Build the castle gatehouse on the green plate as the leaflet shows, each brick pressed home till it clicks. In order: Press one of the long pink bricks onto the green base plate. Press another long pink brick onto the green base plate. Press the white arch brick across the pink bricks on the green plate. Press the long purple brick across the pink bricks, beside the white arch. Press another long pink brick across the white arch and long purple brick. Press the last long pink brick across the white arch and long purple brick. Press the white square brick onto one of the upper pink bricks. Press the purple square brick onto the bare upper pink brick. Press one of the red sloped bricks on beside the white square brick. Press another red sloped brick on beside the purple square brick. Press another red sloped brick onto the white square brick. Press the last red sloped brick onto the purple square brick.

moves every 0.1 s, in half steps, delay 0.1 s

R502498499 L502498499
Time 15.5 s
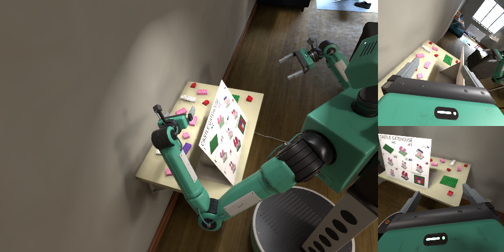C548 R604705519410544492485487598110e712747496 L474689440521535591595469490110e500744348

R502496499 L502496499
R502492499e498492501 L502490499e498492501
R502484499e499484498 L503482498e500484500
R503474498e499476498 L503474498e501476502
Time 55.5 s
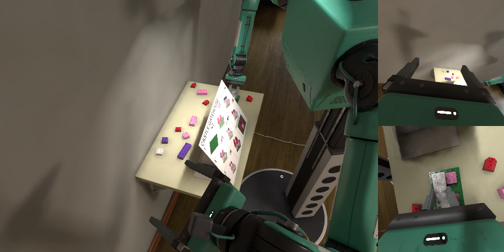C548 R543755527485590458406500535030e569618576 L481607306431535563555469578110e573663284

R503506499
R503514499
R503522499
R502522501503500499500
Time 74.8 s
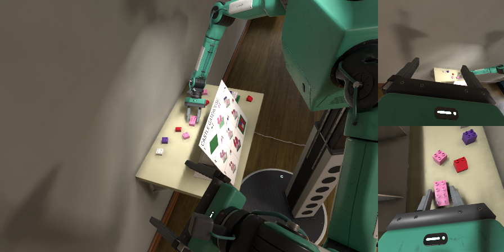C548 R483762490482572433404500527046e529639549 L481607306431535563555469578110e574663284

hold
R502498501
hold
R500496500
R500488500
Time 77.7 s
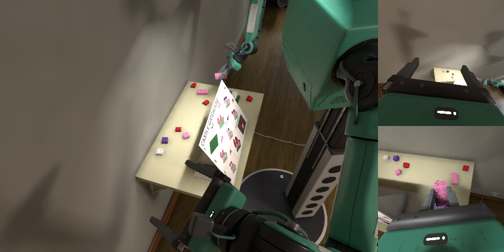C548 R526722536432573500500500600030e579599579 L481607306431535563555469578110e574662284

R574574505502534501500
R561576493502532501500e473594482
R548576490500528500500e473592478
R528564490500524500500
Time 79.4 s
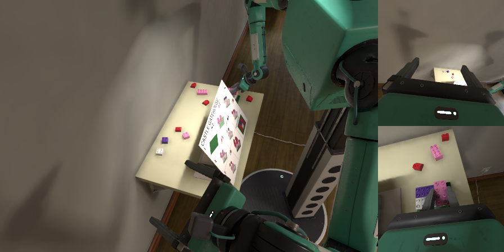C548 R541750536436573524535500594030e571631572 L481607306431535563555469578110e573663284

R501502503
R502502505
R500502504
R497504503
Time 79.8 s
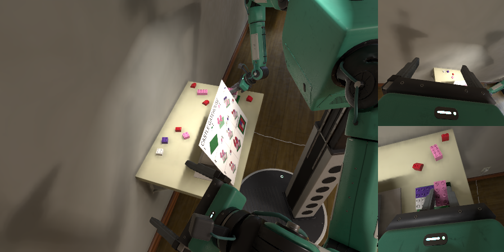C548 R541750536436573524535500594030e571631572 L481607306431535563555469578110e573663284

R498512499
R500522500499500497500
R500524500
R500522500
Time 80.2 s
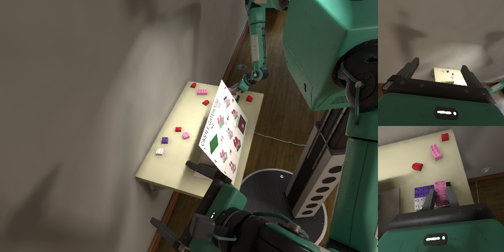C548 R541751537435572525535500594031e571632572 L481607306431535563555469577110e573663284

R500522500
hold
R502512501
R503500499499498497500
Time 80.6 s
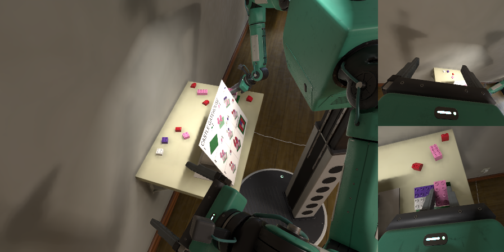C548 R541751537435572525535499593030e571632571 L481608306431535563555469577110e573663284

R503498499
R502498501498500499500
hold
hold
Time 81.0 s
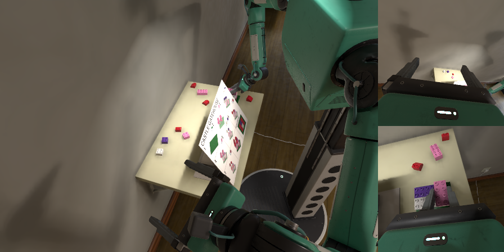C548 R541751537435572524535500594030e571632572 L481607306431535563555469578110e573663284

hold
hold
R501500498500500500516
hold
hold
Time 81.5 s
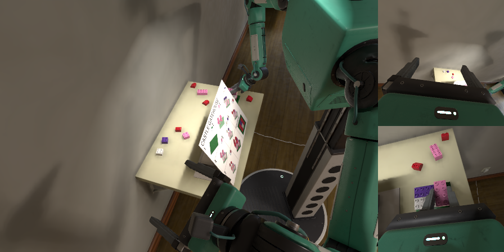C548 R541751537436572525535500594036e571632572 L481607306431535563555469578110e573663284

R502498501
R502490501
R502478501
R496466505500498500500
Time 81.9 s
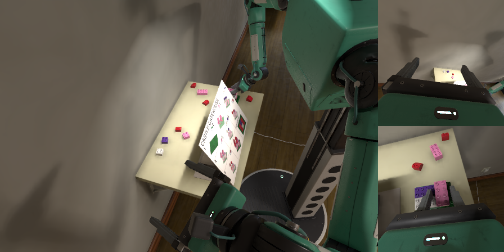C548 R541750536436572524535500594046e571631572 L481607306431535563555469578110e573663284

R482458512500494500500
R458462521499490502500
R428478531499486502500
R409496535502484501500
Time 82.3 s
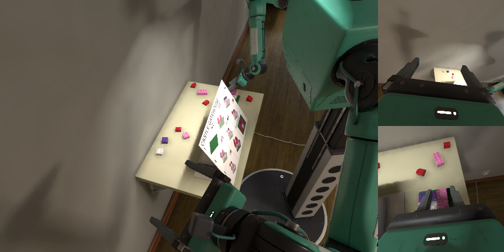C548 R536743539434572522532500595046e572623575 L481607306431535563555469578110e573663284

R398510531502482501500
R400520525499484502500
R405524525499484502500e472516490
R419526527499486502500
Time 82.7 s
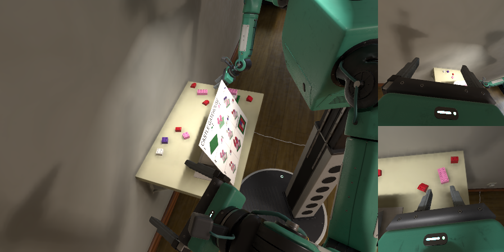C548 R513745546432572513519500598046e568622574 L481607306431535563555469578110e573663284

R433526526500486500500
R454524522500490500500
R474520515502494501500
R491514507
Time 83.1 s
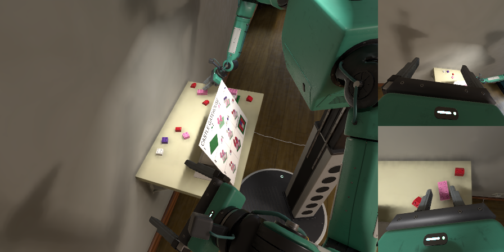C548 R501750551430571507511500599046e565625573 L481607306431535563555469578110e573663284

R498506504500498500500
hold
hold
hold
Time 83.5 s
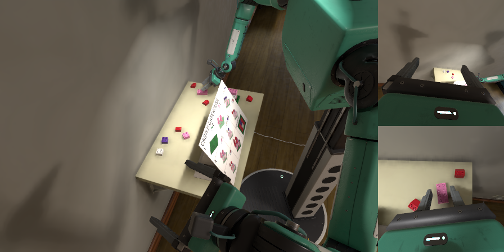C548 R499753552430571506509500600046e564627572 L481607306431535563555469578110e574663284

R496510500
R489524500
R489534500
R496536500
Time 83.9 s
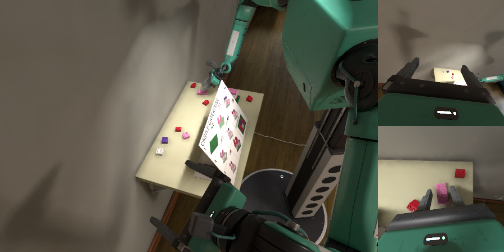C548 R498755552430571506509500600046e563629571 L481607306431535563555469578110e573663284

R500530500
R502520501
R502508501
hold
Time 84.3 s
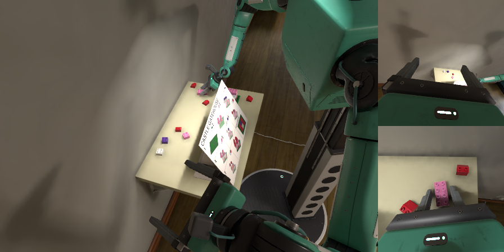C548 R497762552430571506509500600046e562635568 L481607306431535563555469578110e573663284

hold
R503500499500500500473
hold
hold
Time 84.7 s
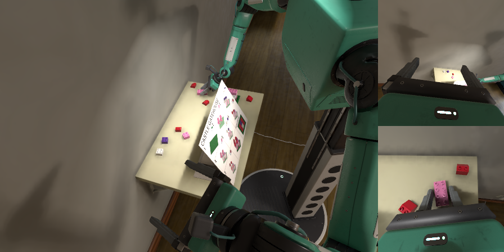C548 R497762552430571506509500600032e562635568 L481607306431535563555469578110e573663284

hold
R500492500
R503480499
R508464492499502502500
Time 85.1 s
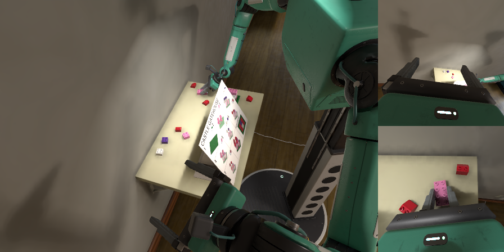C548 R497761552430572506509500600030e562635568 L481607306431535563555469578110e573663284

R517452481500506500500
R531444463500508500500
R546440448500510500500
R563444438500514500500
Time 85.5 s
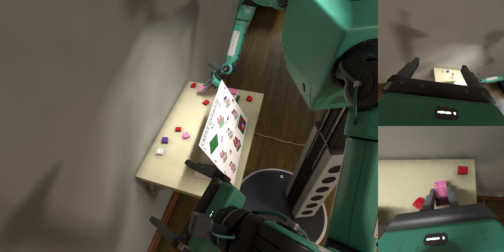C548 R501751547431571509513500599030e564628572 L481607306431535563555469578110e574663284

R578454433500514500500e508486506
R590468436500514500500
R596484438499516502500
R594500442500516500500
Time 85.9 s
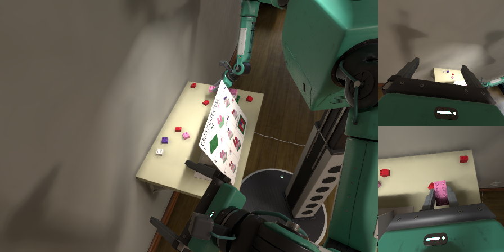C548 R518742533432572517524500597030e567624573 L481607306431535563555469578110e574662284

R586508445500514500500
R571512454500512500500
R556516465500510500500
R535516478
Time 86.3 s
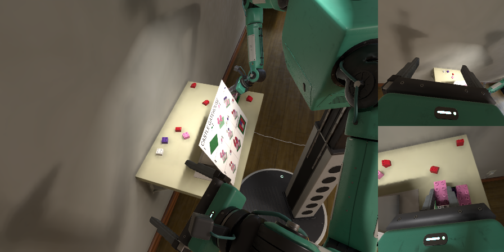C548 R536745522434572524534500594030e569635570 L481607306431535563555469578110e574662284

R517514490
R506510496500502500500
R502504501
hold
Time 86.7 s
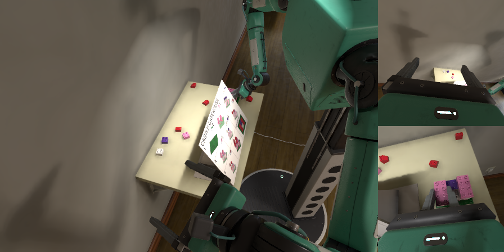C548 R538747520435572525535500594030e569638569 L481607306431535563555469578110e573662284

hold
hold
R492506503
R484512506
R487512505
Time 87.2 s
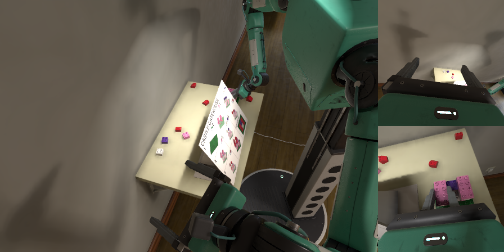C548 R536748521435572525535499594030e568638568 L481607306431535563555469578110e574662284

R497508503
R500504500
R501502498
R502500501
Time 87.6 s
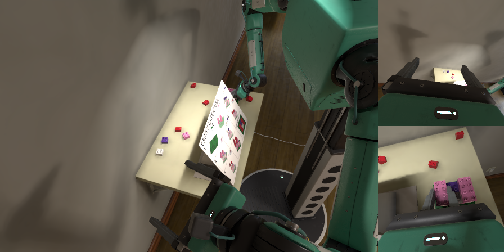C548 R535750521435572525535499594030e568639568 L481607306431535563555469578110e574662284

R504500506
R502500505
R497502501
R498510499e489506495
